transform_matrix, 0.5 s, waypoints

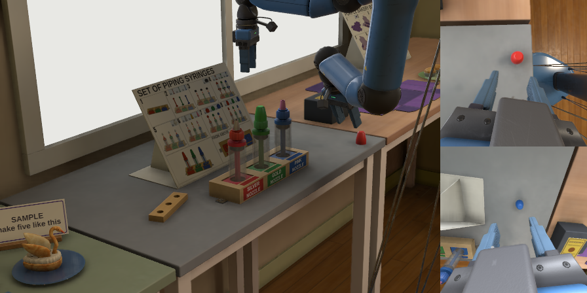R 705 -87 1078, -1 0 -100, 30 -96 0, 54. L 362 -118 945, -10 -43 -90, -97 22 0, 53. Base. Camera -553 1667 1554, 59 -74 -33, -79 -61 -3
right matrix: 0.955 0.296 -0.005 0.705 0.296 -0.955 -0.001 -0.087 -0.005 -0.001 -1.000 1.078; gripper: 0.054
left matrix: -0.201 -0.975 -0.096 0.362 -0.875 0.223 -0.430 -0.118 0.441 -0.002 -0.898 0.945; gripper: 0.053
base: 0.000 0.000 0.000

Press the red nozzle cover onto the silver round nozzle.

right matrix: 0.955 0.295 -0.006 0.706 0.295 -0.955 0.000 -0.088 -0.006 -0.002 -1.000 1.078
left matrix: -0.201 -0.975 -0.097 0.358 -0.875 0.223 -0.429 -0.134 0.440 -0.002 -0.898 0.942
